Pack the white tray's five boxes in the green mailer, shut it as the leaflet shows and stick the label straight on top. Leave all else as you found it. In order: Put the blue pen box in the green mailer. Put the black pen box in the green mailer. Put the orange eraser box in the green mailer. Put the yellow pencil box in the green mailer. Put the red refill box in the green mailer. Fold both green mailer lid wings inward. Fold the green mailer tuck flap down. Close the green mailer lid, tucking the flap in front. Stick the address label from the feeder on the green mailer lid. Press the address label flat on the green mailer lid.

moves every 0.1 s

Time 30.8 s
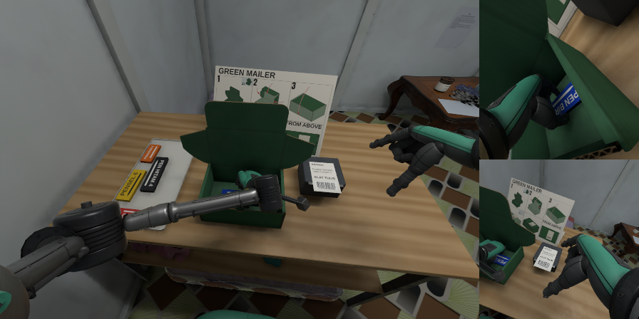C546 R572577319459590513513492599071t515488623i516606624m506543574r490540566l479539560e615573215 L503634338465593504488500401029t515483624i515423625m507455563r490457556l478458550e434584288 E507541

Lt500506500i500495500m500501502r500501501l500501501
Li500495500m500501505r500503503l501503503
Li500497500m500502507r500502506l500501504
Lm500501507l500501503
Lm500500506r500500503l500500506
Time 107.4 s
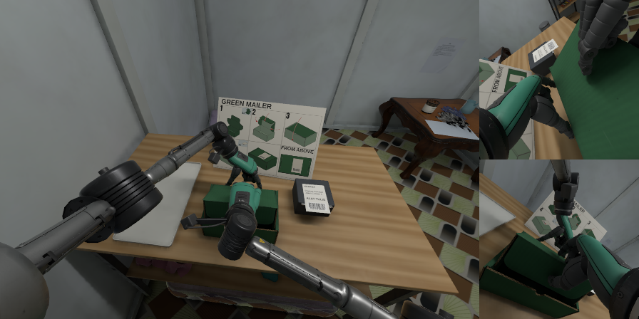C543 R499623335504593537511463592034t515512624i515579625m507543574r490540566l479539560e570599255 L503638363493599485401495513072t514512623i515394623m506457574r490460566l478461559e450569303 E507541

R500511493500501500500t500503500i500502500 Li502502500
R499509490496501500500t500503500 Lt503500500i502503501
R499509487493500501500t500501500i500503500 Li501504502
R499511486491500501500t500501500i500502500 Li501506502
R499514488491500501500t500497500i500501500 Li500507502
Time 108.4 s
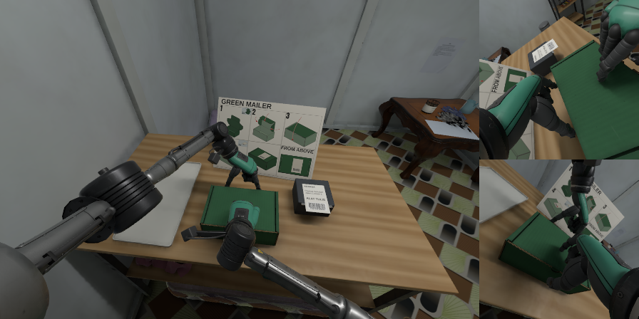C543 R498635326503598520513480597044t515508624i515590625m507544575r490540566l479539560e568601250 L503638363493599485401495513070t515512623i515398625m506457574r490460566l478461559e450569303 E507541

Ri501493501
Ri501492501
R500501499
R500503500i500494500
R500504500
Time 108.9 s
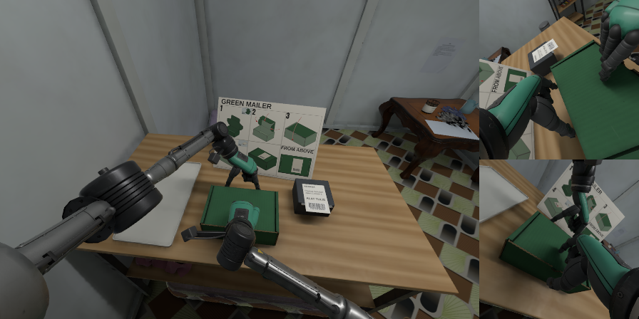C543 R498635325503598519513480597042t515507624i515586626m507544575r490540566l479539560e568601250 L503638363493599485401495513069t515512623i515399625m506457574r490460566l478461559e450569303 E507541

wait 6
Ri501497500
hold
Ri500497501
hold
hold
Ri500498500
hold
hold
Ri501498500
hold
hold
hold
hold
Ri500498500
hold
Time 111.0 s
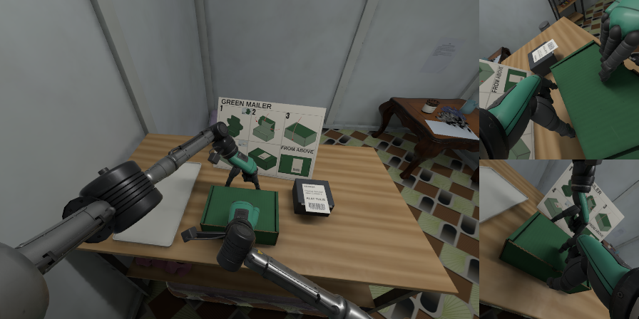C543 R498635326502598520513480597042t515507624i515586625m507544575r490540566l479539560e568601250 L503638363493599485401495513069t515512623i515399625m506457574r490460566l478461559e450569303 E507541

hold
Ri500499500
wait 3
R501487501499499499500e502497507 L500487503
R501472501499497498500e502495512 L500475504500500499500t500492501i500501500
R499460501499493493500i501500500e500492517 L498471503502500494500t500487501i500507500
R498458500498488488500i500501500e498489522 L495474498504500489500t500484501i500510500
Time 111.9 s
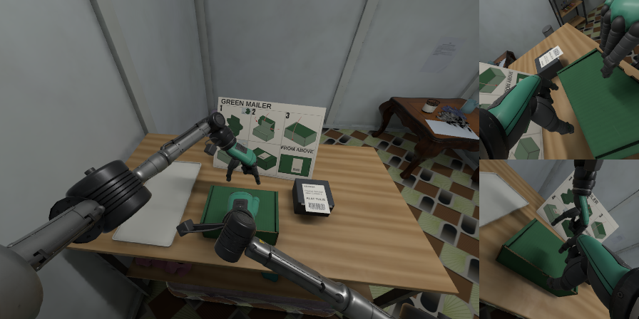C543 R498625325506598519507480598042t515507624i515585625m507544575r490540566l479539560e569599254 L503629364496599487401498513061t516505624i515403626m506457574r490460566l478461559e445569303 E507541

R497460500497483483500 L489478491506500486500t500486500
R499464500497479480500t500502500i500497500 L483484485507500485500t500487500i500508499
R500465500497477478500t500508500i500491500 L480488481506499484500t500486500i500511500
R502466499497477477500t500512500i500488500 L481489480506499484500t500487500i500512500
R505466500498477477500t500511500i500488500 L482488481506500484500t500489500i500512500
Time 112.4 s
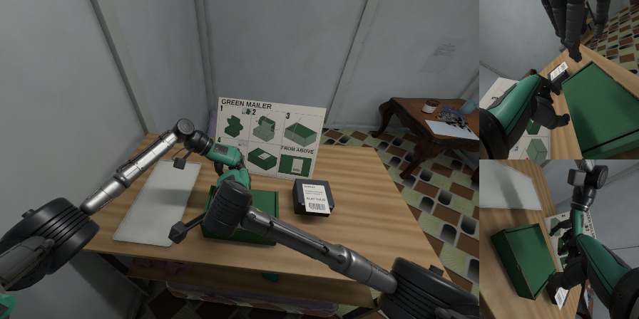C543 R499606326535591523464491593032t515514624i515578625m507544575r490540566l479539560e569591269 L496620357523597499404523514031t516484624i515419626m506457574r490460566l478461559e422580292 E507541

R510470500498477477500t500510500i500493500 L483487482506500485500t500491500i500512500e468511473
R518482501497477478500t500508500i500495500 L485488485505500486500t500492500i500512500
R524497502497478478500t500499500 L488491488504500489500t500501500i500503500
R527511503497478478500t501505499i501490498m500500498r500500499l500500499e531484501 L494494493502500494500t500496499i500506499m500500499r500500499
R527521502497477478500t500499500i500499500m499500500r499500500l501500500e532485497 L498498498t499500500i500503500m500499500r499500500
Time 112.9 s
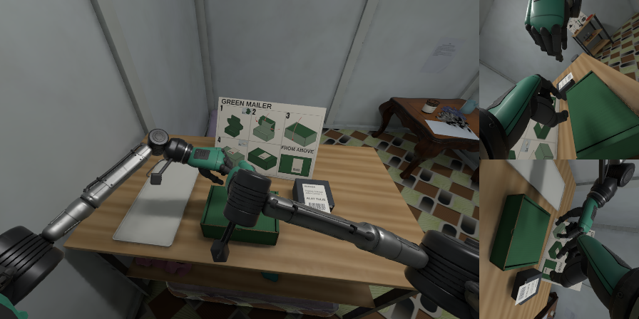C543 R512600327559570541428521567016t515524624i516566625m507544573r490540565l479539559e579581275 L489614350543590508411541516015t515475624i515433625m506457574r490460566l478461559e410584281 E507541

R526526502497477477500t500507499i500495499m500500499r500500499l500500499e530487495 Lt500497500i500504500r500500501
R525528502497477477500t499500500i499503501m500500501r500500501l500500501 Lt500497500m500500501r500500501
R525527502497476477500t500504500i500497500r501500500l499500500 Li500504499m500501500
R525527501496476478500t500499501i500503501r500500501l500500501 Lt501491498i501510497m500500498r500500497l501500498
R526526501496476478500i500502500 Lt500501500i500501500m500500499r500500499l501500500
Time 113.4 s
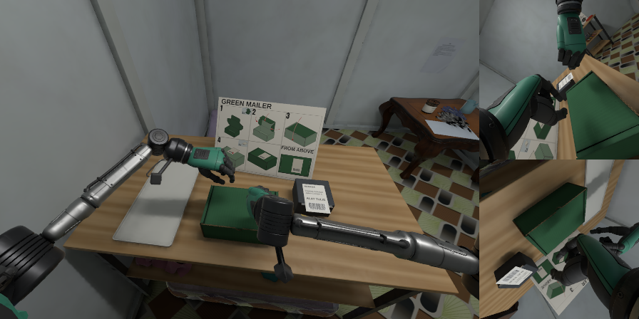C543 R525614329561547565424557530013t515527624i516567625m506543574r490540566l478539560e593574272 L489614350543590507411542516005t516468623i516441624m506457573r490460565l479461558e410584281 E507541

R528526501496476478500l501500500 Lt500496499i500504499m500500499r500500499l500500499
R529524502496476478500t500499500 Lt499503501i499494501m500500501r500500501l500500501
R530522502496476477500 Li499496501m500500501r500500501
R531520502496476477500
R533519502496476478500
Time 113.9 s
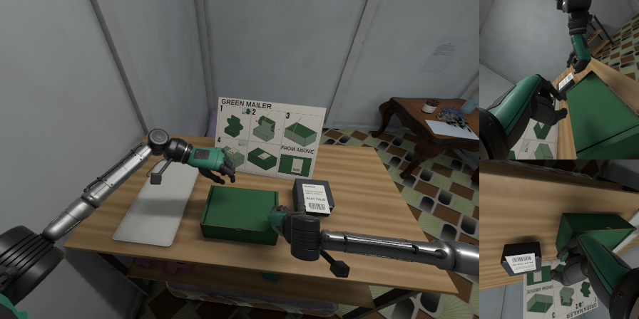C543 R541626330542529586450586495016t515525625i516568625m506544574r490540566l479539560e605567267 L489614350543590507411542516009t515470624i515436625m506456574r490460566l479461559e410584281 E507541

R534516503496477478500e518480491
R534513503496477478500
R531509502497479480500
R528506502497483483500
R522503502497487487500
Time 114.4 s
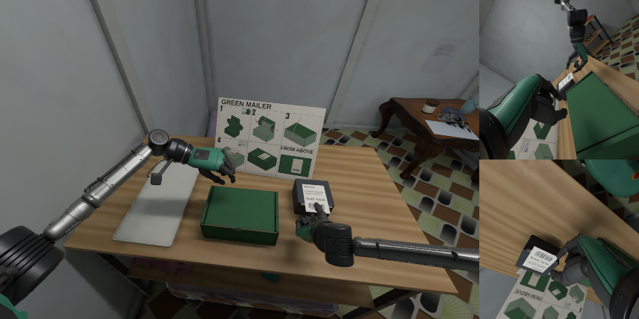C543 R557632332517524596489597477016t515525625i516568625m506544574r490540566l479539560e613558261 L489615351543590507411542516010t515471624i515436625m506456574r490460566l479461559e410584281 E507541

R516501502498490491500
R509500501499495495500
hold
hold
R499500500500500500500
R500502500
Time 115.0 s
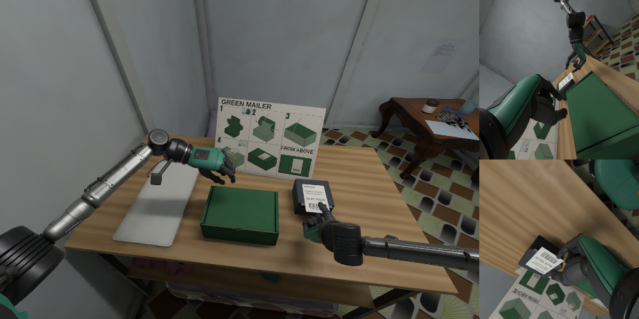C543 R560632332512525596497597476016t515525625i516568625m506544574r490540566l479539560e615555259 L489615350543590507411542516010t515471624i515436625m506456574r490460566l479461559e410584281 E507541

R503511498502500500500
R506520499503500500500
R506519505
R504512513501500500500t500504500i499498500
R503505518501500500500t500506500i499496500
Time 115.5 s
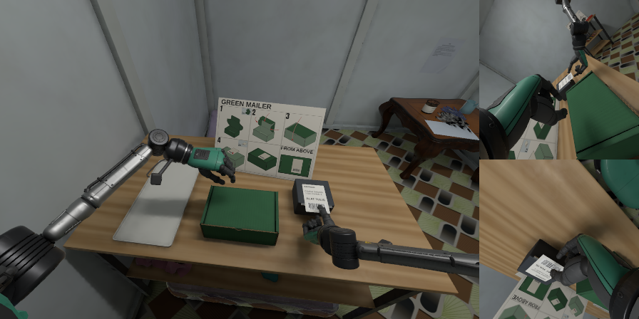C543 R562639335512522597497598479015t515526625i515568625m506544574r490540566l479539560e613559260 L489615351543590507411541516010t515471624i515436625m506456574r490460566l479461559e410584281 E507541

R502502518i500496500
R501500511t500505500i500495500
R501499504t500505500i501495500
Rt500505500i501495500
Rt500505500i501495500
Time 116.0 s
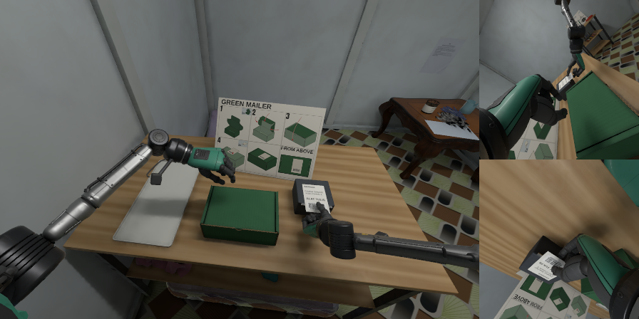C543 R563640340512521597497598479002t515535625i516560625m506543574r490540566l479539560e612559262 L489615351543590507411542516010t515471624i515436625m506456574r490460566l479461559e410584281 E507541

Rt500505500i500495500
Rt500505500i500495500
Rt500505500i500495500
Rt500505500i501495500
Rt500502499
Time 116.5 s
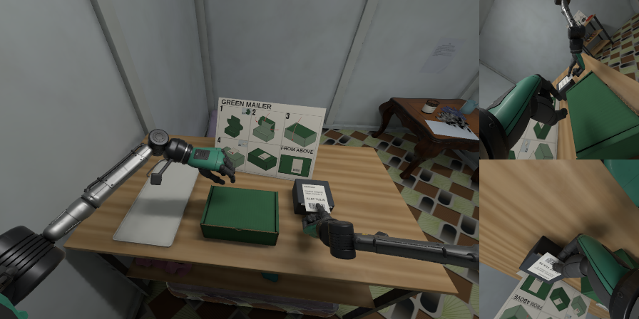C543 R563640339512521597497598479000t515541625i516554626m506543574r490540566l479539560e612559262 L489615351543590507411542516010t515471624i515436625m506456574r490460566l479461559e410584281 E507541

Rt501510496i502491496m500500499r500500498l500500499
Rt502518493i503484493m500500497r500500497l500500497
R500500500t502523491i504479490l501500497
R500497499t502521491m500500497r500500497
R500486499m500500497r500500497l501501497
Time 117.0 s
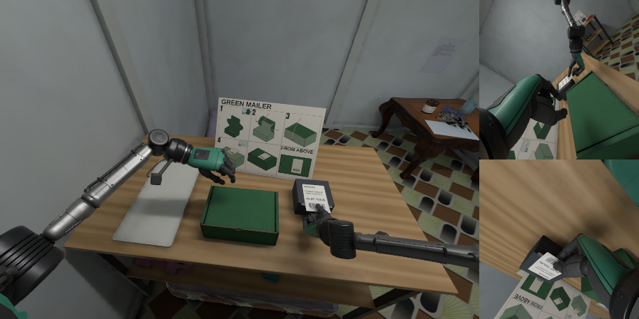C543 R563639340512521597497598479000t515544624i516554626m506544571r490540563l479539557e612559261 L489615350543590507411542516010t515471624i515436625m506456574r490460566l479461559e410584281 E507541

R499474499m500500497
R498471500i504479490m500500497r500500497
R496478499m500500497r500500497l500500498
R487486498m500500497l500500498e497495508
R476490497
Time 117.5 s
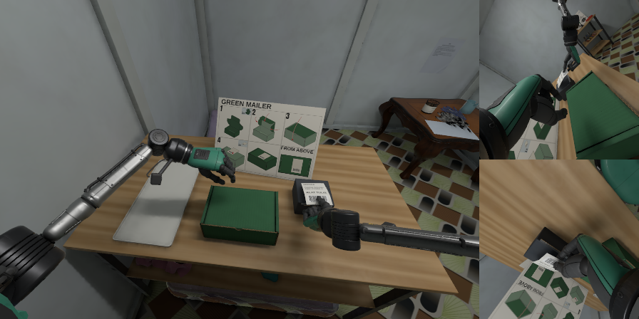C543 R559627339512521597497598479000t515544624i517553625m506544566r491540559l479540553e614554261 L489614350543590507411542516010t515471624i515436625m506456574r490460566l479461559e410583281 E507541

R462492495m500500497r500501498l500501498
R453492494
R448492493500500502500
R448492492499500504500m500501499r499501499l500501499
R448493492499499505500
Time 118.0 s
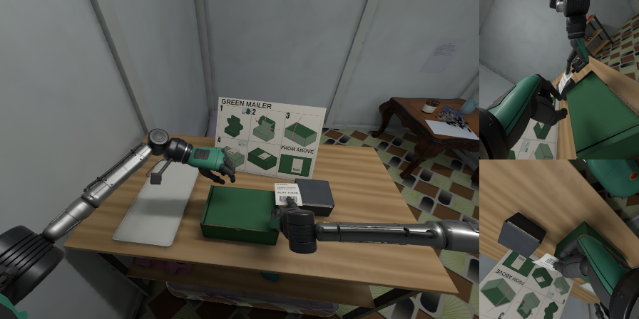C543 R533623335511522597494597478000t515544624i517553625m507544563r490541557l478541551e602559273 L489614350543590507411541516010t515471624i515436625m506456574r490460566l479461559e410584281 E507541

R448493492499499505500
R448493493498499505500t503519492r500502499
R449494493498499506500
R455495494499499505500
R465495495499500504500
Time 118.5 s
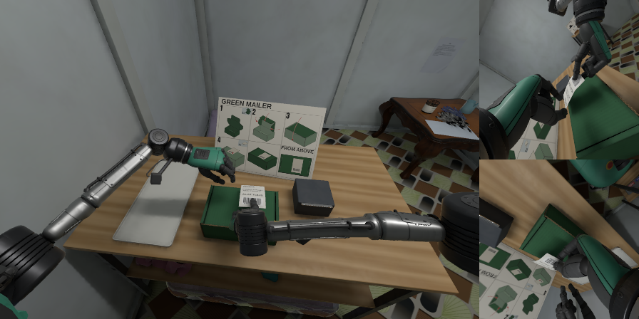C543 R507620332507525596485596476000t515544624i517553625m507545563r490543556l478542551e585565283 L489614350543590507411541516010t515471624i515436625m506456574r490460566l479461559e410584281 E507541

R481497497
R494499498
hold
hold
hold
hold
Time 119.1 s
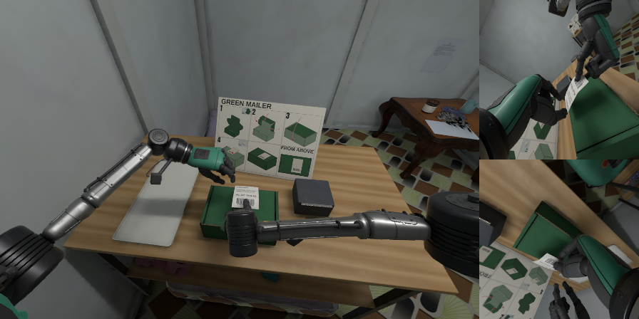C543 R504620332507526596484596475000t515544624i517553625m507545563r490543556l478542551e581567284 L489614350543590507411542516010t515471624i515436625m506456574r490460566l479461559e410584281 E507541

R497506499498501500500
R495512498495502499500
R495513497494502499500
R498511498495501500500 L502501499
R499509499493500501500 L513506498
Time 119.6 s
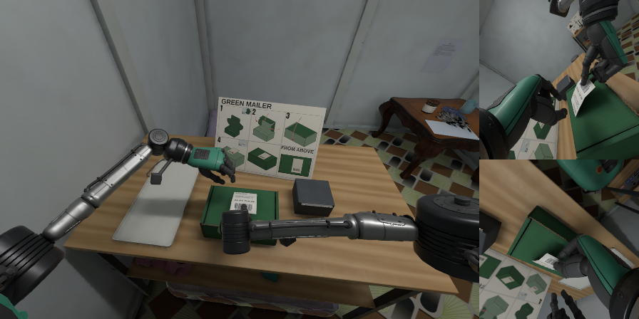C543 R502625331510532594484594470000t515544624i517553625m507545563r490543556l478542551e578569284 L489614350543590507411542516010t515471624i515436625m506456574r490460566l479461559e410584281 E507541

R500508500489500501500e499497502 L525512497
R500507499486500501500e499495503 L531515497
R500506500483500502500 L532515497501500499500
R500505500482500503500 L528515498
R500504500483500503500 L521516497500500500500
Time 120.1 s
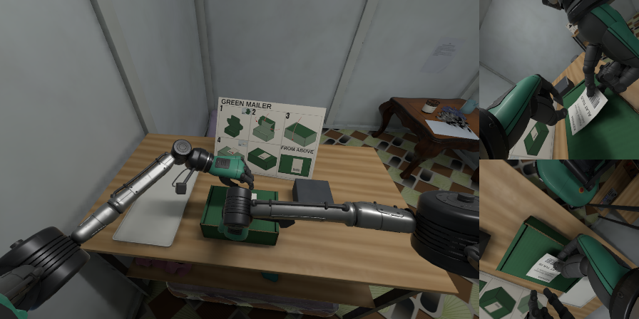C543 R502630330509556582481582446000t515544624i517553625m507545563r490543556l478542551e578567285 L505622349544590507411542517010t515471624i515436625m506456574r490460566l479461559e419588282 E507541

R500503500487500502500 L513515498
R499502500491500501500 L505515499
R499501499495500500500 L501516500
Rt504519492 L500515500
L500509499
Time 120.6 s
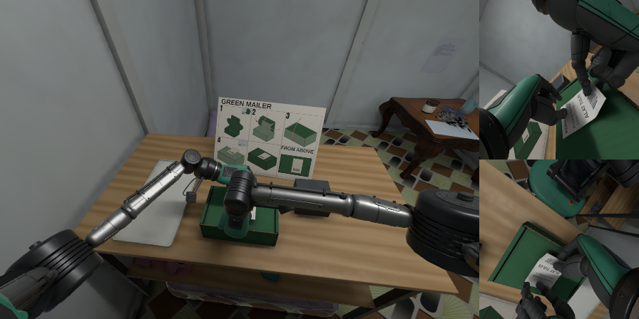C543 R502632330508568573480573434000t515543624i517553625m507545563r490543556l478542551e577567286 L508631348544590507411542517009t515470624i515436625m506456574r490460566l479461559e423590282 E507541

hold
R501500500
L500502500
Lt501503501
hold
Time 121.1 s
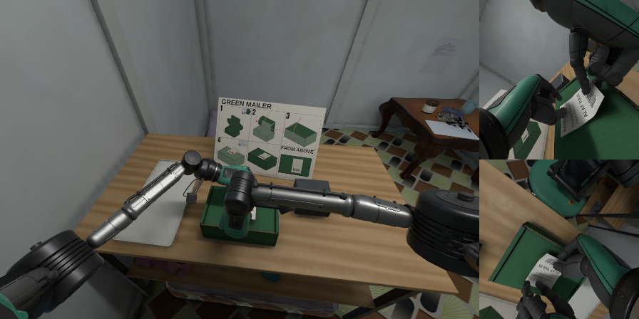C543 R502632330508568573480573434000t515543624i517553625m507545563r490543556l478542551e577567286 L508631348544590507411542517007t515469624i515436625m506456574r490460566l479461559e423590282 E507541

L500503500t501504502
L500504500
L500505499t501505502
Lt501506501
Lt501507501
Lt501508501
hold
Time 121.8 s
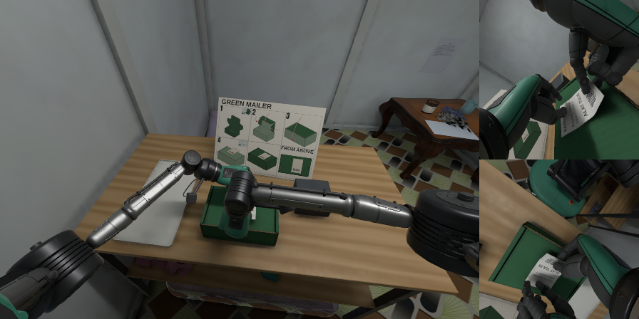C543 R502632330508568573480573434000t515543624i517553625m507545563r490543556l478542551e577567286 L508631349544590508411542517007t515468624i515436625m506456574r490460566l479461559e424590282 E507541

Rt502510497i501490496 Lt501509502
Rt500501500i500499500
Rt500499500i500501500 Lt501509502
Rt500498500i500502500 Lt501510502
Rt500498499i500502499
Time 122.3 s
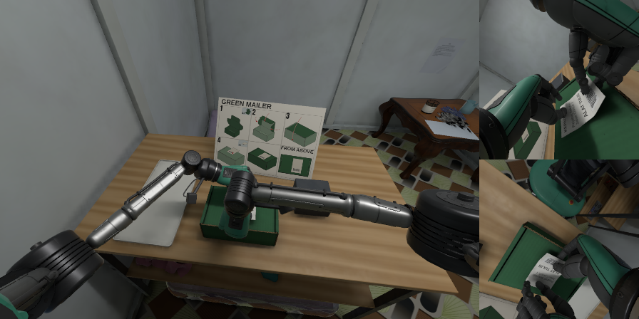C543 R502632330508568573480573434000t515541624i517555625m507545563r490543556l478542551e577567286 L508631349544590508411542517008t515469624i515436625m506456574r490460566l479461559e423590282 E507541

Rt501497500i500503500
Rt500491500i499509500m500500502r500498504l500499503 Lt501511502
Ri498510500m500499507
Rt500493500i498510500m500500505r500498507l501498506
Ri498508500m500500503l500499503 Lt501511502
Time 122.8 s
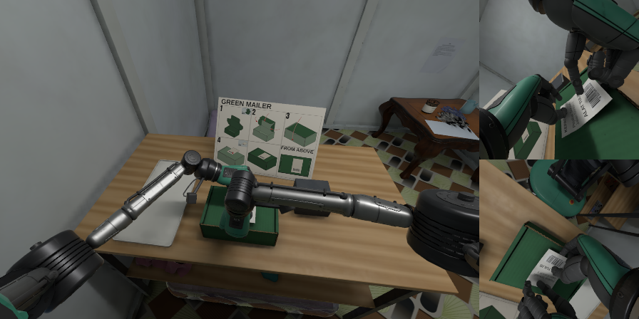C543 R503632330508568573480573435006t515532624i516563625m507544569r490541561l479540555e577567286 L508631349544590508411542517008t515469624i515436625m506456574r490460566l479461559e423590282 E507541

R498498495m500499504r500500504 Lt501512502
R497497488r500500502l500500502
R496496480m500499504r500500502
R497494477i500498500r500500502 Lt499512502
R498495482i501495500m499501502l500500502 Lt499513502
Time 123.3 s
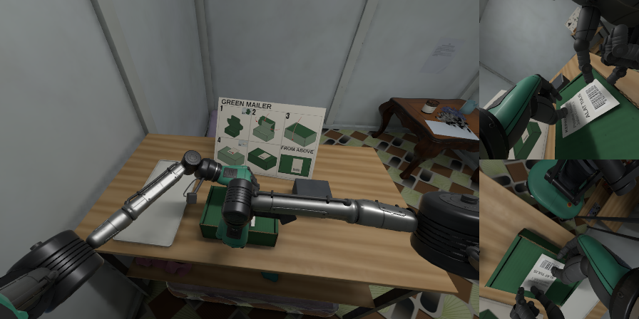C543 R501630322508568573480573435008t515531624i515567625m507543573r490541565l478540558e578568285 L508631349544590508411542517008t516470624i515436625m506456574r490460566l479461559e424590282 E507541

hold
hold
Rl501499501
Lt499513502
Lt498513502
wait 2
L499507501t498513501
Lt498514501
hold
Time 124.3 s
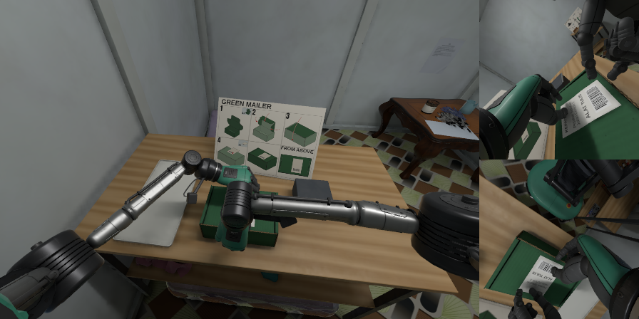C543 R501629321508568573480573434007t515531624i516563625m506544574r490541566l479539560e578568285 L508631349544590507411542517009t516470624i515436625m506456574r490460566l479461559e424590282 E507541

Lt497514502
R501499500
R506491496
R513482491500500501500 L499506499t497514502
R525480494502502502500 L498506494
R535482500503504503500 L497507488t497514502
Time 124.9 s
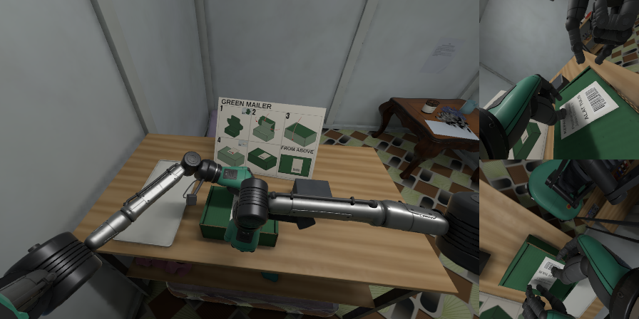C543 R509622318508567574477574436007t515531624i516563625m506544574r490541566l479539560e585565283 L508631347544590508411542517009t511470624i515436625m506456574r490460566l479461559e423590281 E507541

R542485505504504504500 L497507483
R544487507505505504500 L497506481t504514502
R545487508505505504500 L496506481t507513502
R545487508504505504500 L497506481t509512502
R545487508504505504500 L497507481t511510502
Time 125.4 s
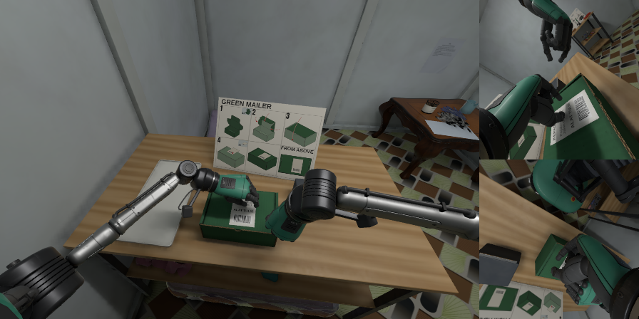C543 R533615322509561578465576445007t515531624i516563625m506544574r490541566l479539560e607559269 L507631338544590509411542517013t506474624i515436625m506456574r490460566l479461559e417592275 E507541

R542488508505505504500 L497507481t513509502
R535490507504504503500 L497507481t514508502e489501489
R525493504503503502500 L497507480t515507502e489500489
R513496503 L497507480t514506502
L498507482t512506501
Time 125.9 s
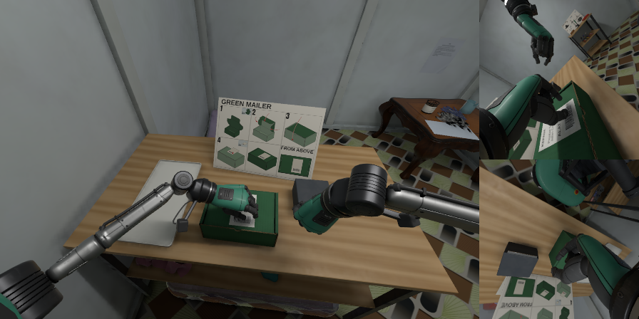C543 R546611324511557581459577451007t515531624i516563625m506544574r490541566l479539560e618553256 L506631330543590509411542517011t516472625i515436625m506456574r490460566l479461559e411592270 E507541

R500500501 L498507488
Lt508507501
Lt506508501
Lt504508502
R500500500500500501500
Lt503508502
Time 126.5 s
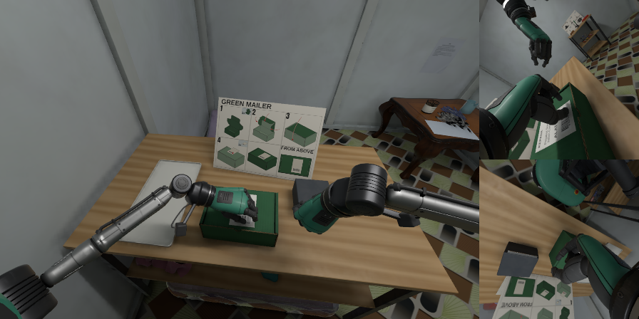C543 R546611324511557581459577451007t515531624i516563625m506544574r490541566l479539560e618553255 L505632328544590508411542517009t519470624i515436625m506456574r490460566l479461559e410592268 E507541

L499499498t502508501
L498487498
L488478500t500507501
L474476502t496498500
L461479502t495494499
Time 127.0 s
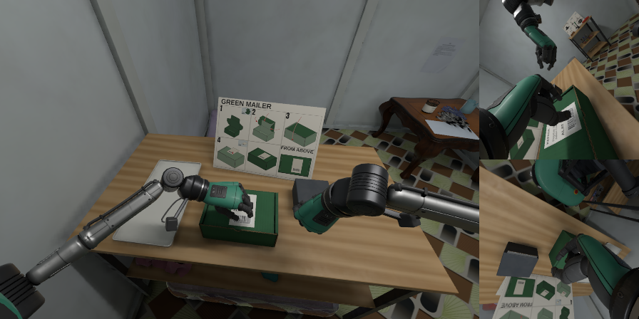C543 R546611324510557581459577451007t515531624i516563625m506544574r490541566l479539560e618553255 L500624328543590508411542517017t519478626i515436625m506456574r490460566l479461559e405589267 E507541

L454480503t496493499
L451482504
L451482504
L451482504e476478491
L451482504
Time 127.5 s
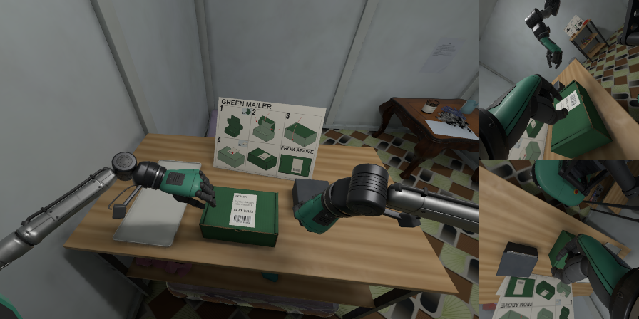C543 R546611324510557581459577451007t515531624i516563625m506544574r490541566l479539560e618553255 L474614330544590508411542517010t515471625i515436625m506456574r490460566l479461559e391579261 E507541

L450483504
L451483504
L456485503
L465488503
L478492502
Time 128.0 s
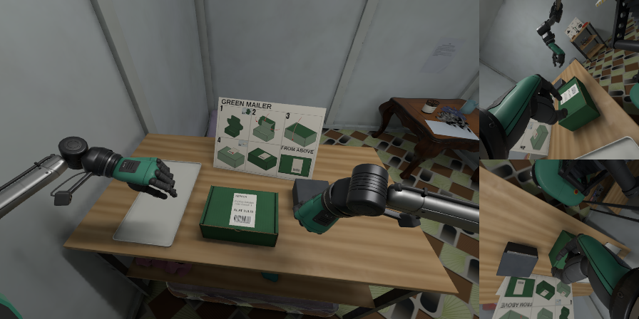C543 R547611324510557581459577451007t515531624i516563625m506544574r490541566l479539560e618553255 L450605332544590508411542517010t515471625i515436625m506456574r490460566l479461559e383570257 E507541

L490496501
hold
hold
hold
hold
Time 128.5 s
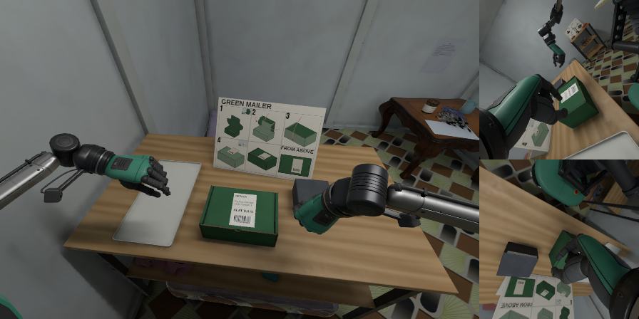C543 R546611324510557581459577451007t515531624i516563625m506544574r490541566l479539560e618553255 L448604332544590507411542517010t515471625i515436625m506456574r490460566l479461559e382569257 E507541

hold
hold
hold
hold
hold
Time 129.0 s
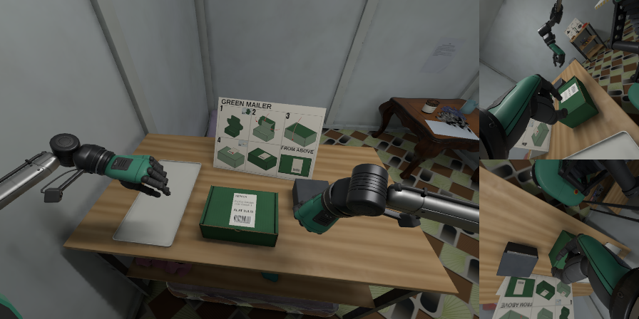C543 R546611324510557581459577451007t515531624i516563625m506544574r490541566l479539560e618553255 L448604332544590507411542517010t515471625i515436625m506456574r490460566l479461559e382569257 E507541

done
